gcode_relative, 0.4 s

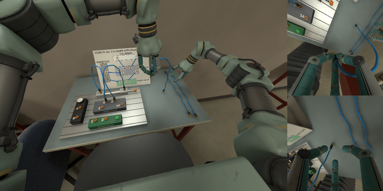R 627 -349 124, 8 40 -91, -82 -49 -29, 44, tips 0 -30 147, 26 15 146, -26 15 146. L 463 -115 322, -1 -14 -99, 83 -56 7, 8, tips 0 13 146, 9 -5 146, -10 -6 146. Base. Head -10 48. Camera 104 -16 574, 66 -11 -75, -17 -98 0

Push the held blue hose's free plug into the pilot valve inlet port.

T1 G91 G1 X-18.9 Y29.7 Z-30.9 A-4.7 B-8.0 C0.9 S44.4
T2 G91 G1 X0.0 Y0.0 Z0.0 A0.0 B0.0 C0.0 S0.0
